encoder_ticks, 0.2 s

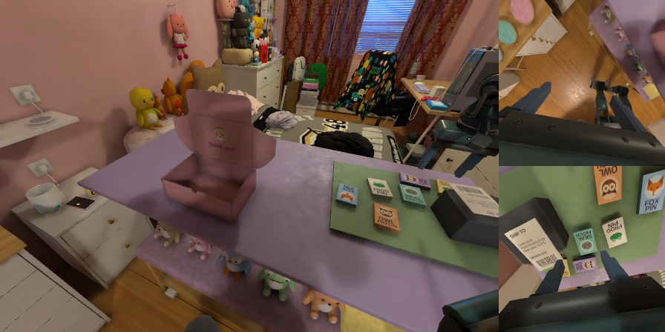R joints 120 85 -109 82 -94 95 -146, 407 -591 142, 10 -9 -99, 62 78 -1, 68. L joints -13 124 29 91 125 -101 17, 391 408 311, 0 0 -100, 0 -100 0, 110. Torso joints 400. Base. Head -12 36. Camera 115 -18 443, 79 -17 -59, -21 -98 0
3408,3016,810,2983,980,3124,392,68,1905,3464,2382,3084,3465,897,2246,110,400,0,0,2048,1912,2458

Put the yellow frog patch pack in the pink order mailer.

3366,2999,812,2840,975,3067,317,68,1904,3465,2382,3083,3465,897,2246,110,400,0,0,2048,1913,2458
